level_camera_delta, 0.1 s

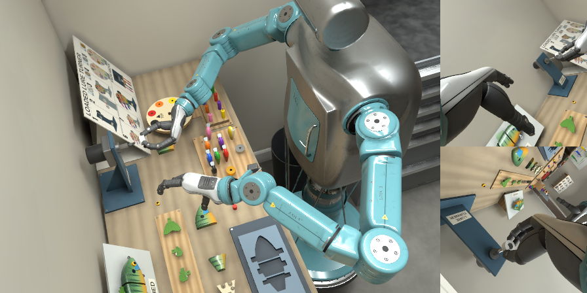R -297 980 825, -96 2 -29, 29 18 -94, 20, tips 16 28 124, 24 63 125, 6 63 126. L -161 918 576, -50 86 10, 83 51 -20, 96, tips 15 12 123, 21 -106 124, 4 -106 125. Base. Camera 1182, -6 78 62, 100 8 0

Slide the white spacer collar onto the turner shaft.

R491500497499501502486t501513497i499494498m501494497 L500500500
